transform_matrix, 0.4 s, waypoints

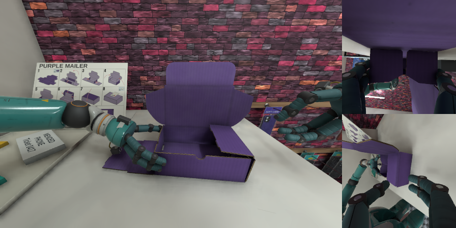R 447 -243 128, 12 80 -58, 12 -60 -79, 40, tips 0 -29 146, 12 28 147, -12 28 147. L 458 50 46, -1 -93 -37, 100 -1 1, 126, tips 0 84 140, 12 -63 147, -12 -63 150. Base. Camera 200 6 251, 92 6 -39, 7 -100 0
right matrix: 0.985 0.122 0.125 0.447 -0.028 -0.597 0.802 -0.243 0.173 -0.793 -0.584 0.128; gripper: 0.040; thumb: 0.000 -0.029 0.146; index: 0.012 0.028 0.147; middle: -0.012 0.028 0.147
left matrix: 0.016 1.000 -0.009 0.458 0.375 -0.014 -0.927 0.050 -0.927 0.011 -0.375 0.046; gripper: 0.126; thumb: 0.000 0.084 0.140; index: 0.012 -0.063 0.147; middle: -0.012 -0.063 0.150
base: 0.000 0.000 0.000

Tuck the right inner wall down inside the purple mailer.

right matrix: 0.974 0.119 0.194 0.448 -0.025 -0.794 0.608 -0.190 0.226 -0.596 -0.770 0.107; index: 0.012 0.027 0.147
left matrix: 0.002 1.000 -0.015 0.457 0.382 -0.015 -0.924 0.051 -0.924 -0.004 -0.382 0.039; gripper: 0.115; thumb: 0.000 0.061 0.149; index: 0.012 -0.029 0.148; middle: -0.012 -0.051 0.152
